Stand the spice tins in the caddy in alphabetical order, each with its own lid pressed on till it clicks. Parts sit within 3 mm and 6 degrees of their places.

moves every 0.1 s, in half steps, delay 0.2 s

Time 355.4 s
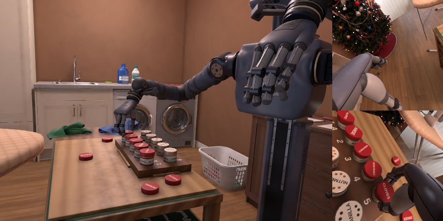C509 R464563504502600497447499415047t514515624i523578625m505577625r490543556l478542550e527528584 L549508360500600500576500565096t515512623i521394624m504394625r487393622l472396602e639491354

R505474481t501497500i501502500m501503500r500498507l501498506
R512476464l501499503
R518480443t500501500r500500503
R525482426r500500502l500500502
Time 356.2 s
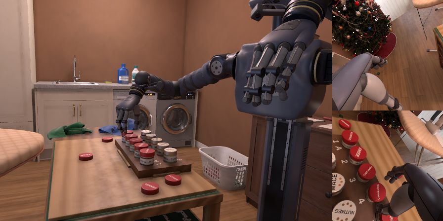C509 R470556487502600498448499415059t515510624i524584625m506584626r490541564l478540557e516521580 L549508360500600500576500565096t515512623i521394624m504394625r487393622l472396602e639491354

R536494394499500502500e467566394
R536494394
R537496394
R537500396502498501500
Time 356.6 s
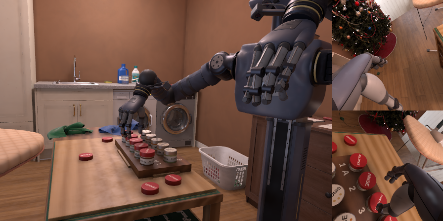C509 R477554466502600498447500415059t515510624i524583625m506584626r490541566l478539559e507532561 L549507360500600500576500565096t515512623i521394624m504394625r487393622l472396602e639491354

R535504395
R535510395499500502500
R535518396499500502500
R536526398
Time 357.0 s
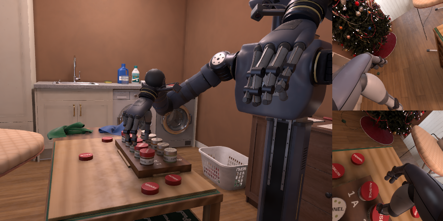C509 R485554443501600500448500415059t515510624i524583625m506584626r490541566l478539559e502540536 L549508360500600500576500565096t515512623i521394624m504394625r487393622l472396602e639491354

R532534407
R529542417499500502500
R521546435
R517546453
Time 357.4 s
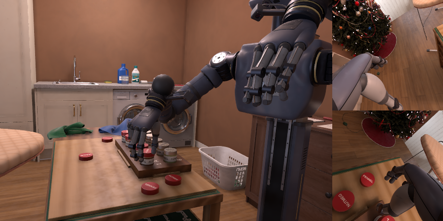C509 R493561419501600500448500415059t515510624i524583625m506584626r490541566l478539559e506545512 L549508360500600500576500565096t515512623i521394624m504394625r487393622l472396602e639491354

R508544473
R504538489
R500522500
R499508502500500500500
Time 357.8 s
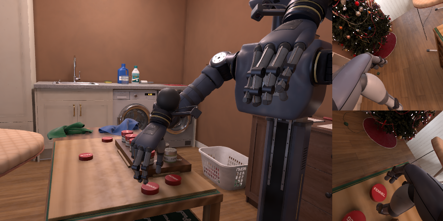C509 R496570410500600500448500415059t515510624i524583625m506584626r490541566l478539559e509547507 L549508360500600500576500565096t515512623i521394624m504394625r487393622l472396602e639491354

hold
hold
R500510500t500503500i500497500m500496500
R500520500t500505500i500495500m500495500
